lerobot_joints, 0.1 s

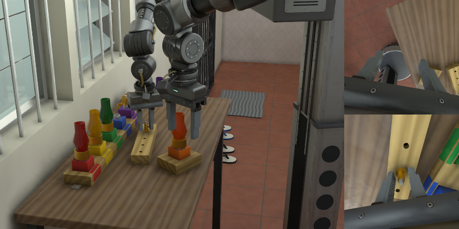R joints 70 3 -122 73 -53 -10 61, 468 -73 857, -1 0 -100, 98 20 -1, 26. L joints 88 55 -115 118 -67 -12 7, 409 369 1031, 0 0 -100, 60 -80 0, 67. Torso joints 944. Base. Camera 579 1465 1511, -12 -92 -37, -99 13 -1
{"right_j1.pos": 70.1, "right_j2.pos": 2.7, "right_j3.pos": -122.1, "right_j4.pos": 73.0, "right_j5.pos": -53.3, "right_j6.pos": -9.8, "right_j7.pos": 61.4, "right_grip.pos": 23, "left_j1.pos": 88.4, "left_j2.pos": 55.5, "left_j3.pos": -114.5, "left_j4.pos": 117.7, "left_j5.pos": -67.4, "left_j6.pos": -12.5, "left_j7.pos": 6.8, "left_grip.pos": 61, "t1.pos": 944.2, "forward.pos": 0.0, "left.pos": 0.0, "turn_left.pos": 0.0}

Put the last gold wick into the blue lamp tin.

{"right_j1.pos": 69.9, "right_j2.pos": 2.7, "right_j3.pos": -122.2, "right_j4.pos": 72.7, "right_j5.pos": -53.1, "right_j6.pos": -9.9, "right_j7.pos": 61.2, "right_grip.pos": 7, "left_j1.pos": 88.3, "left_j2.pos": 55.4, "left_j3.pos": -114.6, "left_j4.pos": 117.6, "left_j5.pos": -67.3, "left_j6.pos": -12.5, "left_j7.pos": 6.8, "left_grip.pos": 61, "t1.pos": 944.2, "forward.pos": 0.0, "left.pos": 0.0, "turn_left.pos": 0.0}
